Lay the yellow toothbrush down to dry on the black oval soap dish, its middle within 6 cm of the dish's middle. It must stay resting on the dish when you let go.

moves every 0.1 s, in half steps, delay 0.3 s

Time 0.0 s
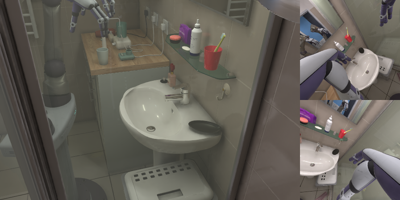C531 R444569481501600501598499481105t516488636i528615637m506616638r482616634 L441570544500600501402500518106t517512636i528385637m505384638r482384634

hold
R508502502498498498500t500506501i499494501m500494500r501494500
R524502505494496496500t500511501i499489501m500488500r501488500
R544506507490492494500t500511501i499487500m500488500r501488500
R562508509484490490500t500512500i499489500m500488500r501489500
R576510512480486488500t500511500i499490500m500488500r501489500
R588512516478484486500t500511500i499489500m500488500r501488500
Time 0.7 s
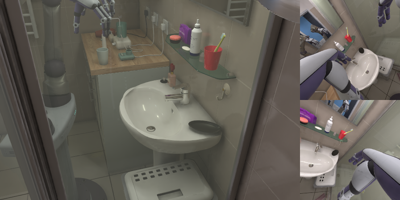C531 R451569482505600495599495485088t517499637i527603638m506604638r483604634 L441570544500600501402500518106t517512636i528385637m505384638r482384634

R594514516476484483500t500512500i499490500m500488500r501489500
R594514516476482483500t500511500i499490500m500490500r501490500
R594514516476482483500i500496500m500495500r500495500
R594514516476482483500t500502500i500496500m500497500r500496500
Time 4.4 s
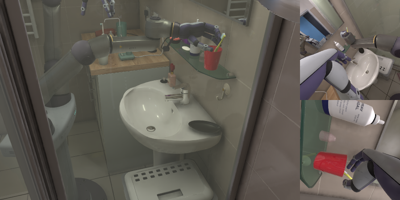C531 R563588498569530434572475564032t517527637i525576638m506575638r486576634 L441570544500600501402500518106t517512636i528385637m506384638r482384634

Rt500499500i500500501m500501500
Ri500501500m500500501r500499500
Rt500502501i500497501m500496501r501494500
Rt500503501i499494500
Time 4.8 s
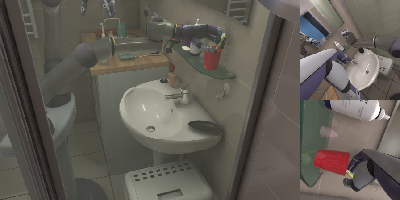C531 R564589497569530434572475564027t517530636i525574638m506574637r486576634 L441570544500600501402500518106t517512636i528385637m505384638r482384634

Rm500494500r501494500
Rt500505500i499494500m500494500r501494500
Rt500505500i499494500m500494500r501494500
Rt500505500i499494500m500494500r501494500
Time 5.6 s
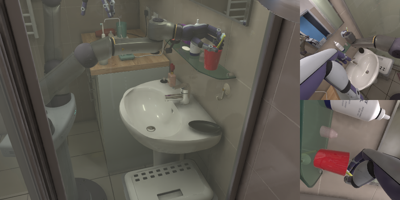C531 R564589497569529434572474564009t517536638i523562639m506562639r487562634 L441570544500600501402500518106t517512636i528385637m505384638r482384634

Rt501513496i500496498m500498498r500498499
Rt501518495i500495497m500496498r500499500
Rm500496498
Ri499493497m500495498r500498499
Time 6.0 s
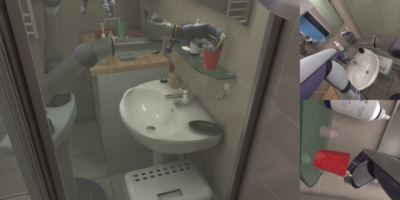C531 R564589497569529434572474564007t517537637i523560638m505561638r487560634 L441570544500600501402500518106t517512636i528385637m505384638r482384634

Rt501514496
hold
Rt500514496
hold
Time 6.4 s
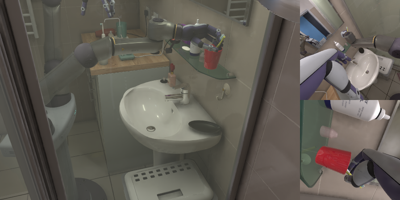C531 R564589497569529434572474564005t517538637i523560638m505560638r487560634 L441570544500600501402500518106t517512636i528385637m505384638r482384634

R500496496504500498500
R498488490508500498500
R496480484512502496500
R494476482516502494500
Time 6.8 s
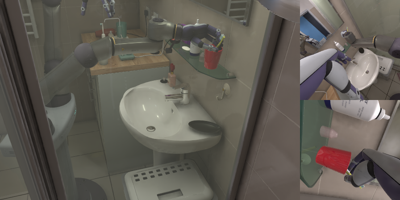C531 R564588496569530434572473564005t517538637i523560638m505560638r487560633 L441570544500600501402500518106t517512636i528385637m505384638r482384634

R494476478518502494500
R495474476518502494500
R495472474522504494500
R495470468528504493500
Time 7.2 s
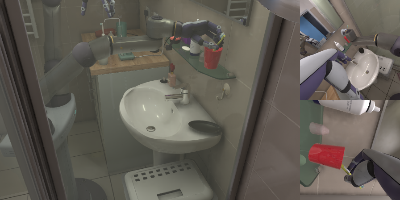C531 R563583492570535438572462559005t517539637i523560638m506560638r487560633 L441570544500600501402500518106t517512636i528385637m505384638r482384634

R495470468530504493500
R493472466530504493500
R489476468530502495500
R483482466532500499500
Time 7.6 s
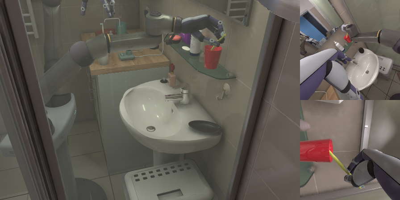C531 R562577485570544444571447547005t517539637i523560638m506560638r487560633 L441570544500600501402500518106t517512636i528385637m506384638r482384634

R477490471528498501500t499514495r500499500
R471502473524498505500
R470510479518496508500
R476510485512496508500
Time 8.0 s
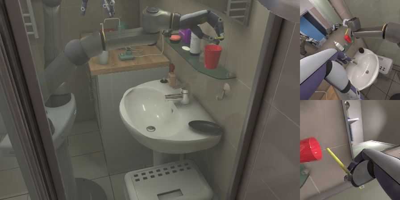C531 R559574479571554454570438536005t517539637i523560638m505560638r487560633 L441570544500600500402500518106t517512636i528385637m506384638r482384634

R486508492508498504500
R494504498
hold
hold
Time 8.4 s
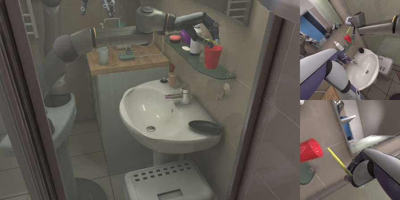C531 R554576476569561462572438531005t517539637i523560638m506560638r487560634 L441570544500600500402500518106t517512636i528385637m506384638r482384634

R500502500500500502500
R494514496500498504500
R488532492502496508500
R480552486504494512500
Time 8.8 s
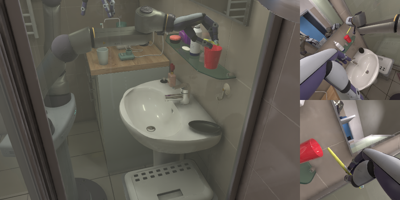C531 R553577476569562462572438531005t517539637i523560638m506560638r487560634 L441570544500600501402500518106t517512636i528385637m506384638r482384634

R474572483504492518500
R470584481504492520500
R472594483506492520500
R476600483506492522500t498513496m500494497
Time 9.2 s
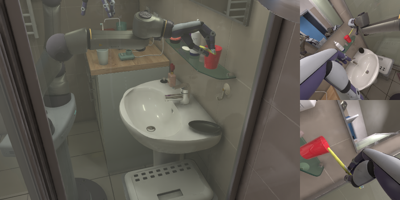C531 R550588474565568466576444533005t517539637i523561638m506560638r487560634 L441570544500600501402500518106t517512636i528385637m506384638r482384634

R484604488504494522500
R494604492504498520500
R504604496504500518500
R512602500504500516500
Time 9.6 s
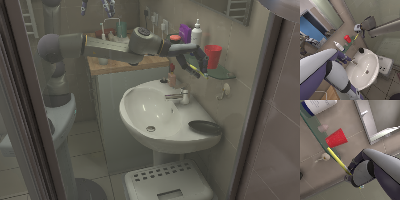C531 R545613470554580472583457536005t517539637i523560638m505560638r487560634 L441570544500600500402500518106t517512636i528385637m505384638r482384634

R518604504504500516500
R524602513504500514500
R530598517504500512500
R535594527502498510500
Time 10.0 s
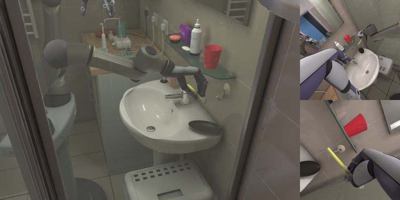C531 R547633470545586474587466535005t517539637i523560638m505560638r487560634 L441570544500600501402500518106t517512636i528385637m505384638r482384634

R537588539500496508500
R539576553498496506500
R541568563496498502500
R537558555496498500500
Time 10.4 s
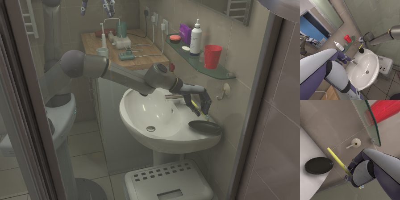C531 R554654476538589476589472536005t517539637i523560638m505560638r487560634 L441570544500600501402500518106t517512636i528385637m506384638r482384634

R531554539496498500500
R522542520
R514532506
R508516500
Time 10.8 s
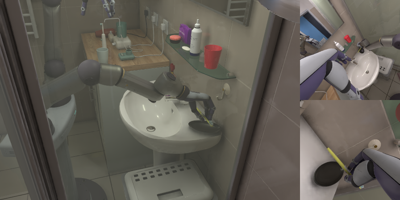C531 R562669489537589473589475539005t517539637i523560638m505560638r487560634 L441570544500600501402500518106t517512636i528385637m506384638r482384634

hold
hold
R500500500
hold
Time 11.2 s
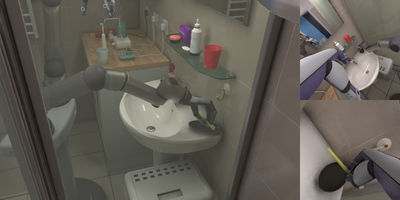C531 R564672489537589473589475539005t517539637i523560638m506560638r487560634 L441570544500600501402500518106t517512636i528385637m506384638r482384634

R500506500500500498500
R500510500
R502512500
R502512502500502500500
R500512500
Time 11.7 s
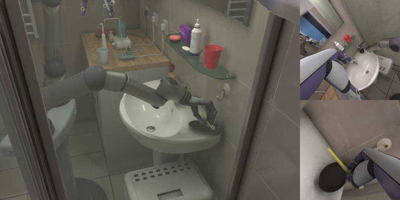C531 R564674489538589473588474539005t517539637i523560638m506560638r487560634 L441570544500600501402500518106t517512636i528385637m506384638r482384634

R500510500498500498500
R500510500498500498500
R500512502
R500512500500502500500
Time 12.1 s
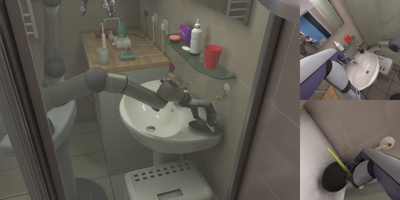C531 R564676489538588472589473538005t517539637i523560638m505560638r487560634 L441570544500600501402500518106t517512636i528385637m505384638r482384634

R500512500
R500512500
R500512500
R500508500
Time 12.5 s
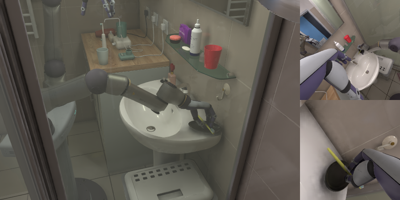C531 R564678489538588472589473537005t517539637i523560638m506560638r487560634 L441570544500600501402500518106t517512636i528385637m506384638r482384634

hold
Rt500507498i500497499r500498499
hold
hold
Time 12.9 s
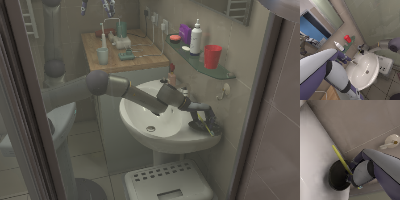C531 R564680489538588472589473537002t516541636i523559637m505560637r487560634 L441570544500600501402500518106t517512636i528385637m505384638r482384634

Rt500504499i500499500m500498499r500499500
R500500500t499500500i500499500m500501500r500501500
Rt500499500i500501500r500502500
Rt500499500i500501500m500502500r500503500
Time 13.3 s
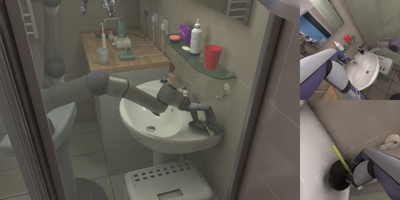C531 R564680489538588472589473537003t516540637i523560638m505559637r488559633 L441570544500600501402500518106t517512636i528385637m506384638r482384634

Rt500498500i500503500m500502500r500503500
Rt500498500i500503500m500503500r500503500
Rt500495500i501506500m500506500r499507500
Rt500494500
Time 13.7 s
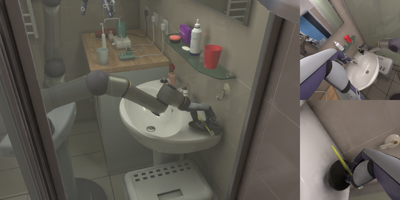C531 R564680489538588472589473537007t516538637i523561638m505562638r487562633 L441570544500600501402500518106t517512636i528385637m505384638r482384634

Rt500494500i500504500m500504500
Rt500494500i500502500
R498494498
R496482496i500501500
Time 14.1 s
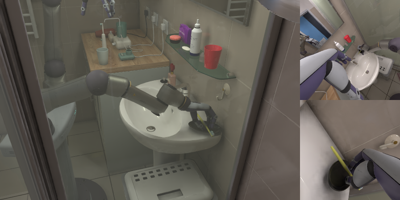C531 R564680489538588472589473537016t516534636i524567638m506568638r487569633 L441570544500600501402500518106t517512636i528385637m505384638r482384634

R492466494t500492500i501507500m500507500r499507500
R484454488t500490500i501513500m500512500r499511500
R469450471t500488500i501516500m500515500r499511500
R449460453t500493500i501511500m500511500r499511500
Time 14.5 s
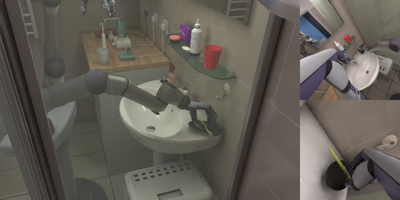C531 R563676488538588472589473537023t516529636i524569638m506569638r487570634 L441570544500600501402500518106t517512636i528385637m505384638r482384634

R435474439
R429488434500502502500
R433500438r500501500
R441504445500500504500
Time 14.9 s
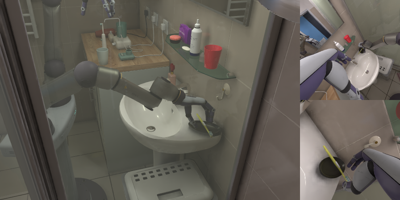C531 R553667479539588472589473537049t516519636i525584638m505584638r485584634 L441570544500600500402500518106t517512636i528385637m506384638r482384634

R453506455
R467504469
R480504482500502502500
R492502492
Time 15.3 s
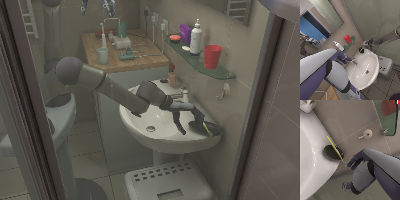C531 R541667467538588471589474537050t516518636i526585638m505585638r485585634 L441570544500600500402500518106t517512636i528385637m505384638r482384634

hold
hold
hold
hold
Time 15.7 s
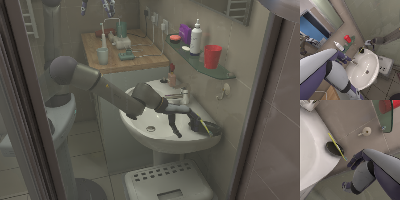C531 R538668464537588471590475537050t516518636i526585638m505585638r485585634 L441570544500600501402500518106t517512636i528385637m506384638r482384634

hold
hold
hold
hold
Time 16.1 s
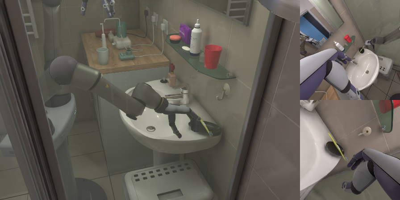C531 R538668464537588471590475537050t516518636i526585638m505585638r485585634 L441570544500600501402500518106t517512636i528385637m506384638r482384634

hold
hold
hold
hold
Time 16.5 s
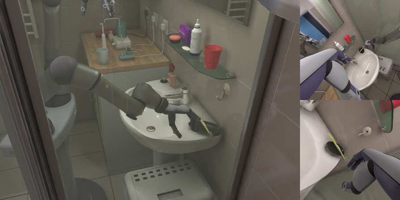C531 R538668464537588471590475537050t516518636i526585638m505585638r485585634 L441570544500600501402500518106t517512636i528385637m506384638r482384634

done
